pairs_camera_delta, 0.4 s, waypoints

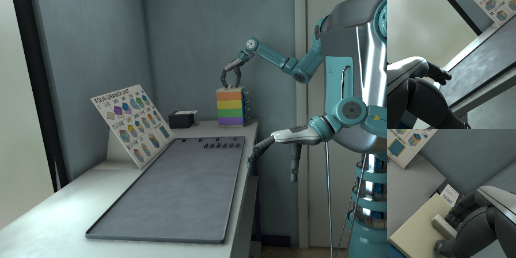R 192 -223 1596, 4 97 25, -97 -2 25, 34, tips 15 21 124, 21 70 125, 4 69 125. L 198 102 787, -33 91 23, 94 33 5, 96, tips 15 12 123, 21 -106 124, 4 -106 125. Base. Camera 1184, -9 -97 -23

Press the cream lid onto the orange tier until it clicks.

R: position x=+35 y=-36 z=-13 grip=-3 thumb thumb_x=-1 thumb_y=+3 thumb_z=+0 index index_x=+0 index_y=+0 index_z=+0 middle middle_x=+0 middle_y=+0 middle_z=+0 | L: position x=+0 y=-1 z=+0 | base forward=+0 left=+0 turn_left=+0.0
